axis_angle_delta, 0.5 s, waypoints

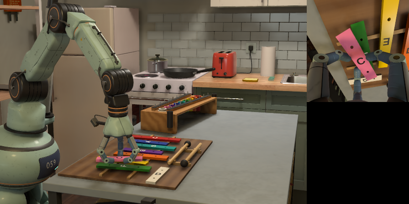R 463 -260 46, -1 5 -100, 66 75 3, 36, tips 0 -25 132, 24 15 133, -22 11 132. Base. Camera 995 -1483 483, -32 93 -19, 95 32 -1

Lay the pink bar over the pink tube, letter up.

position: -0.6 9.2 2.3; rotation: -0.01 -0.01 1.00 21.7; gripper: 2.1; thumb: 0.0 0.3 -0.2; index: -0.9 -0.6 -0.5; middle: 0.5 0.1 -0.1
base: 0.0 0.0 0.0
